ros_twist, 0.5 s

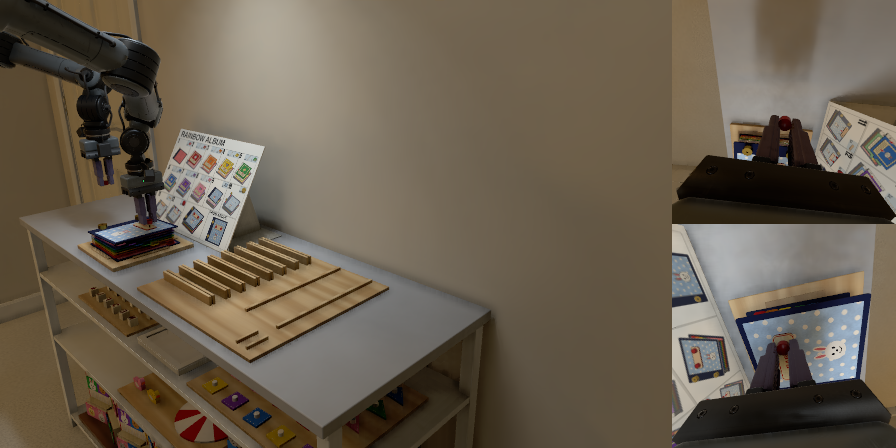R 436 -39 88, 0 -3 -100, -100 2 0, 17. L 431 190 151, 0 0 -100, 100 -9 0, 17. Base. Camera -172 -1352 555, 67 66 -34, 70 -71 -1

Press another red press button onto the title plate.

right_twist: {linear: {x: 0.000, y: 0.000, z: -0.009}, angular: {x: 0.00, y: 0.00, z: 0.00}}
right_gripper: {position: 0.012}
left_twist: {linear: {x: 0.000, y: 0.000, z: 0.000}, angular: {x: 0.00, y: 0.00, z: 0.00}}
left_gripper: {position: 0.012}
cmd_vel: {linear: {x: 0.000, y: 0.000}, angular: {z: 0.000}}
